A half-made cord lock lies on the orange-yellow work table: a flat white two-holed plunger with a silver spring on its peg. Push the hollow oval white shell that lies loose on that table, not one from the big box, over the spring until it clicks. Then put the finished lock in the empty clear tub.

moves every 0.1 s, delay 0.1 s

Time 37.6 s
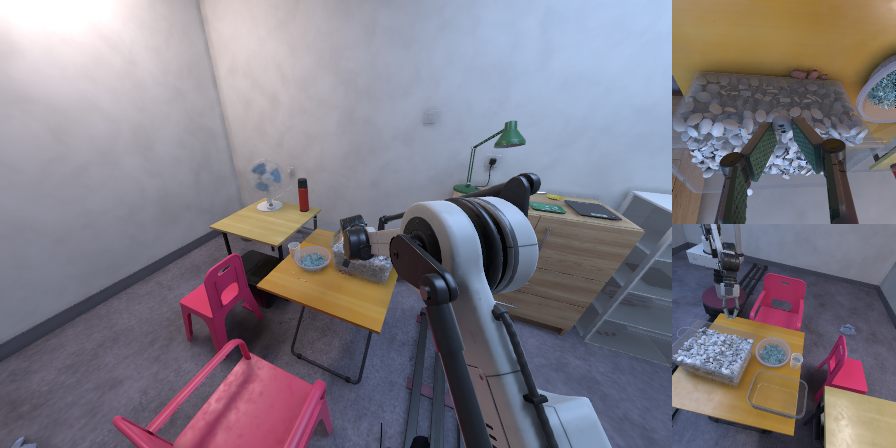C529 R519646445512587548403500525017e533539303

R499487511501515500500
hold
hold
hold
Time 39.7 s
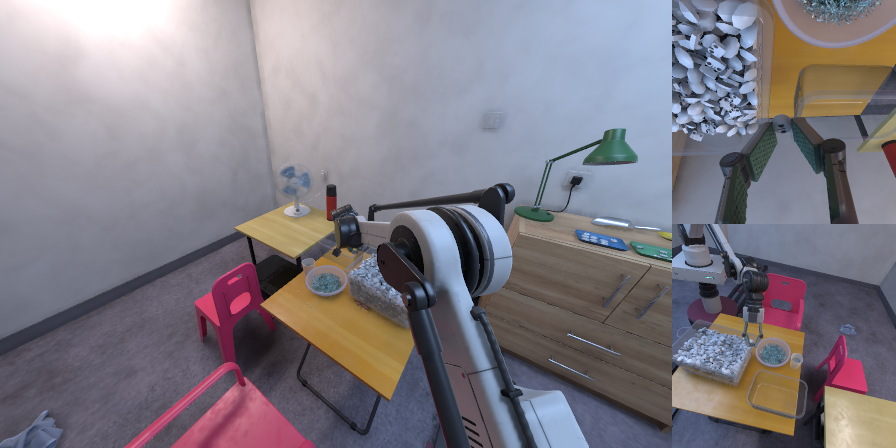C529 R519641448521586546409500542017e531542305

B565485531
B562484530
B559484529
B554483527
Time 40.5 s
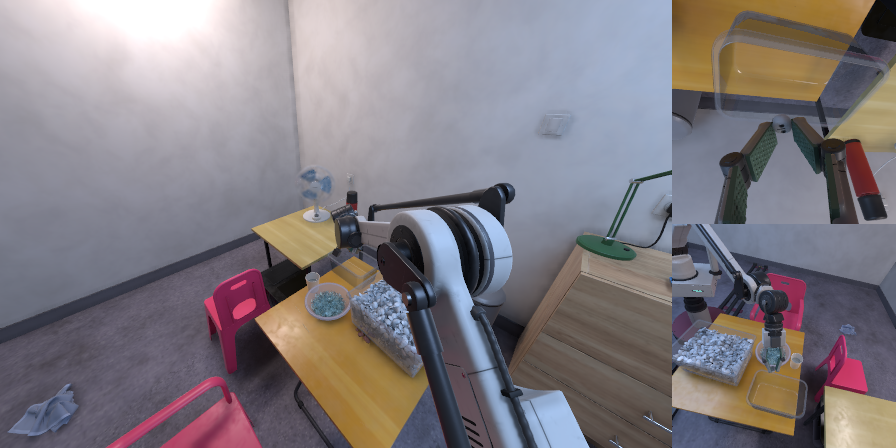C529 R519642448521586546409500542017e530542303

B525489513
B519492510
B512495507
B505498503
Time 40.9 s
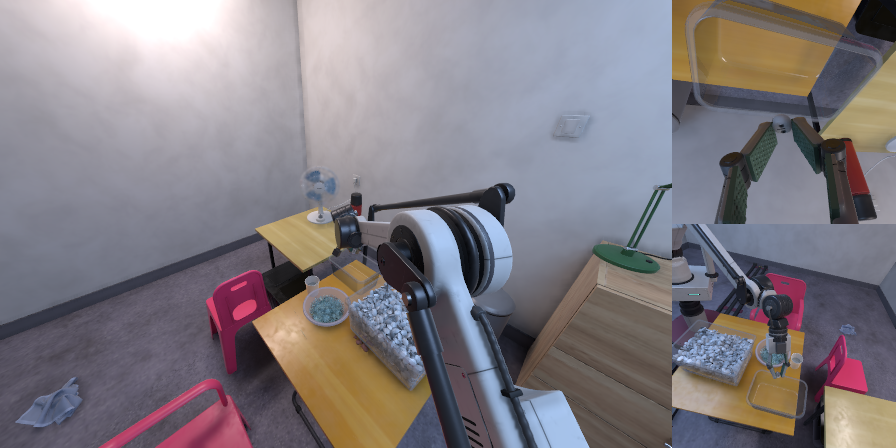C529 R519642448521587546409500541017e531542305

R499499499
hold
hold
hold
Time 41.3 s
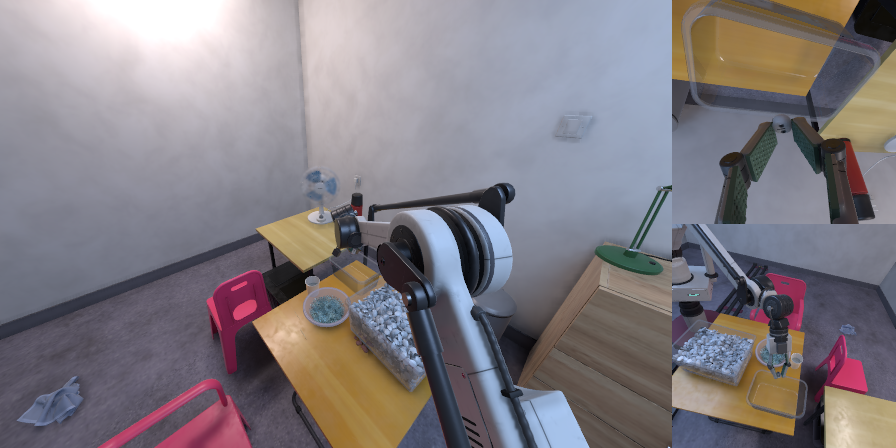C529 R519641448521586546409500541017e531541305

R502512505495500502500
R503526510490500504500
R505542515484500507500
R505552517481500509500
R505558515483500508500
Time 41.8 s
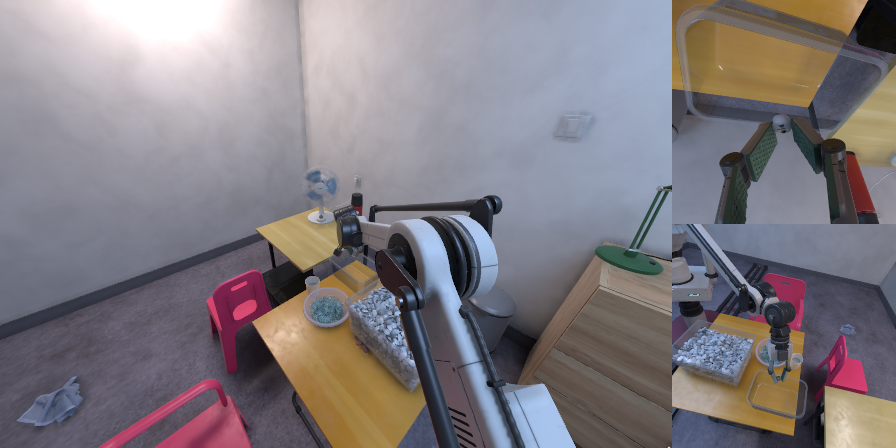C529 R520650451517592535409500542017e532554314

R505561513488500506500
R503560507493500504500
R501558504
R501549502
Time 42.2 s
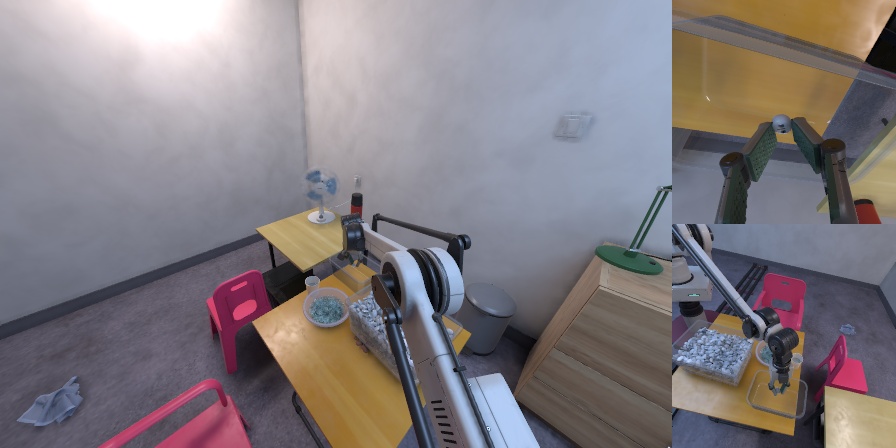C529 R521669455510597523409500542017e533573322

R501539501
R500529500
R500522500
R500514500
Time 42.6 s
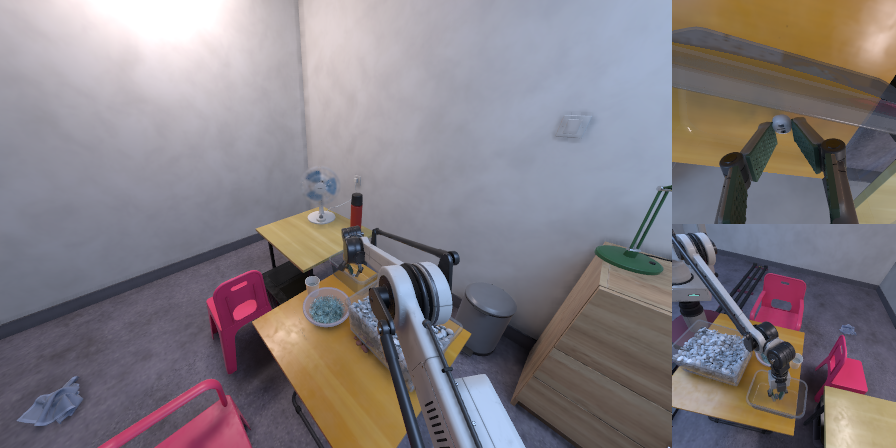C529 R521682455510597522409500542017e533580324

R500507500
hold
hold
hold
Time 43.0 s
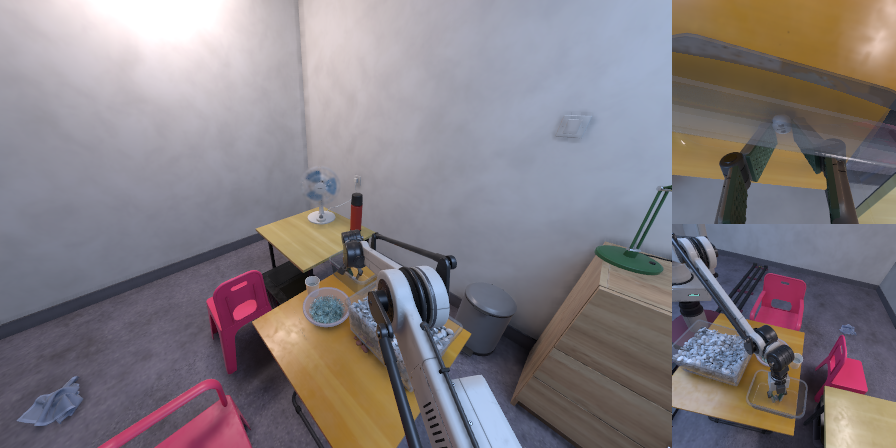C529 R521685455510597522409500542017e533581324

R500500500500500500519
hold
hold
hold
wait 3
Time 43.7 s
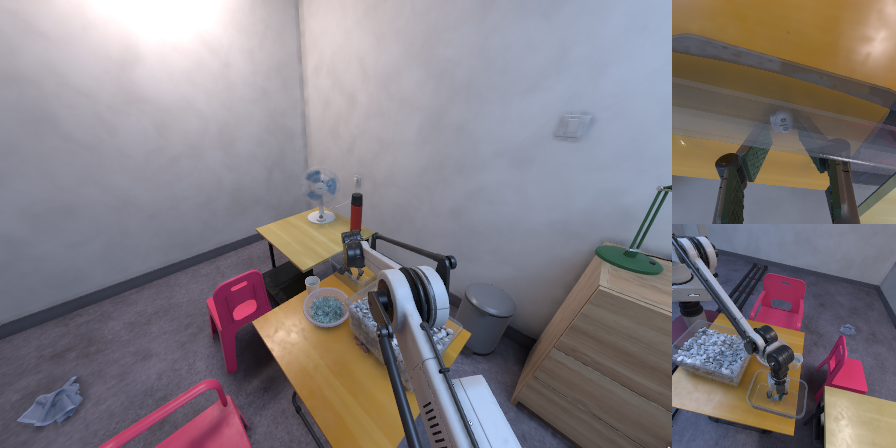C529 R521685455510597522409500542037e533581324

hold
R500498500
R500489500
R500478500
R500463500
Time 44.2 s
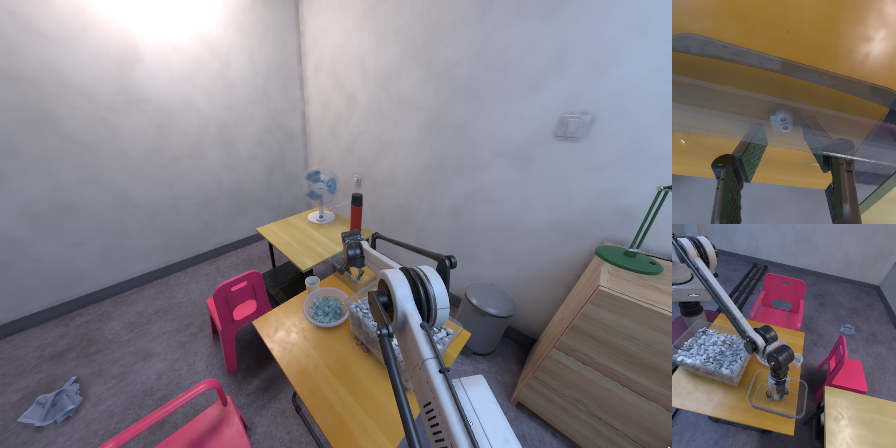C529 R521683455510597522409500542037e533580324

R500452499
R499444497
R498440495
R495441490502500499500
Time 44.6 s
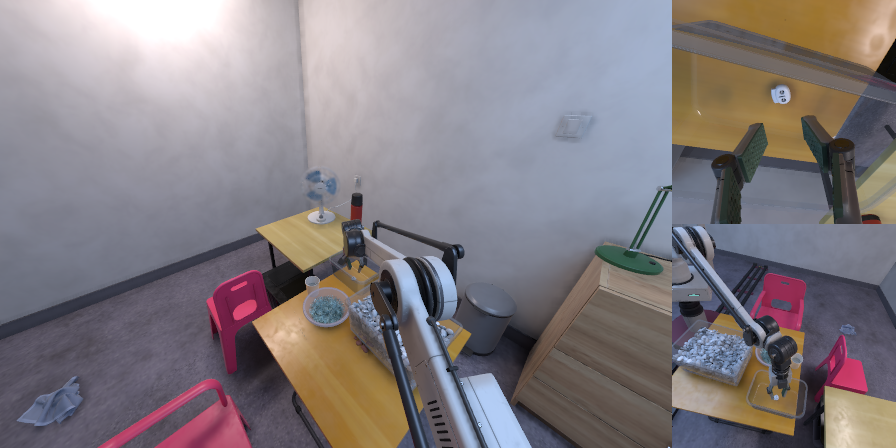C529 R521668455510597522409500542037e534569321

R493446485505500498500
R493456483506500497500
R493467485505500497500
R495480490
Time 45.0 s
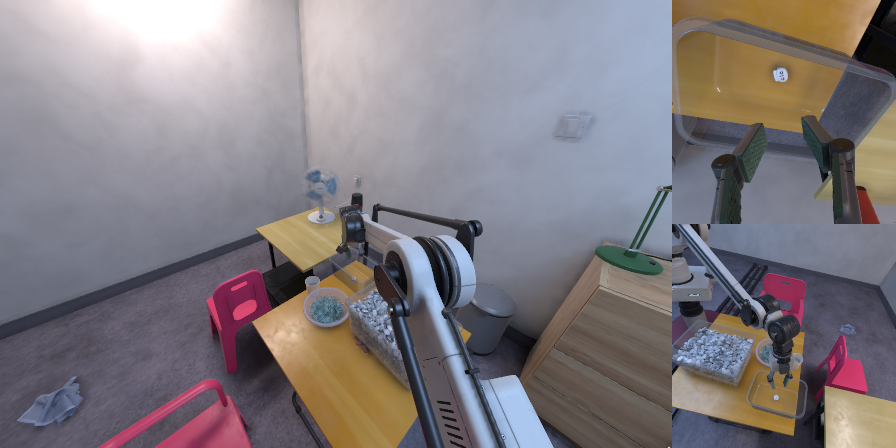C529 R519651451512596526409500542037e533554314

hold
hold
hold
hold
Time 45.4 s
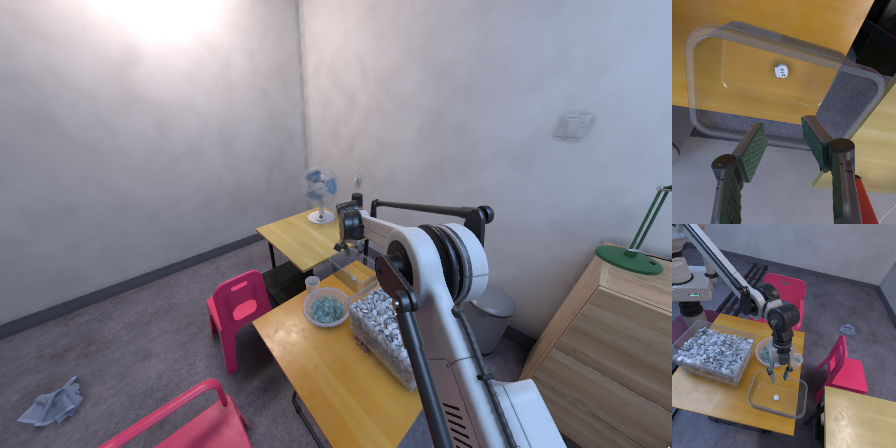C529 R518647449513595528409500542037e532552312

hold
hold
hold
hold
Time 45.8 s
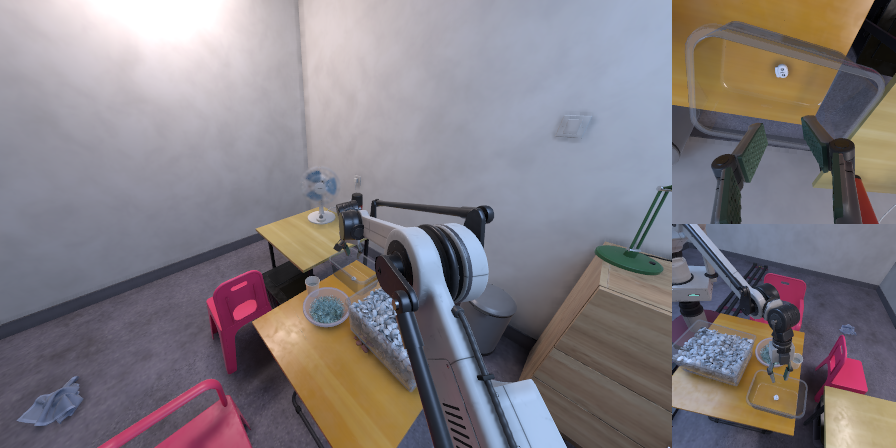C529 R518647449513595528409500542037e532552312

hold
hold
hold
hold
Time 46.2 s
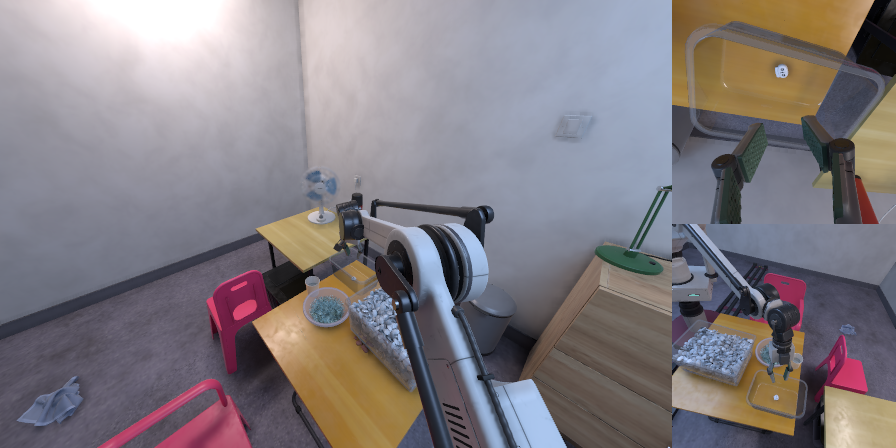C529 R518647449513595528409500542037e532552312

done
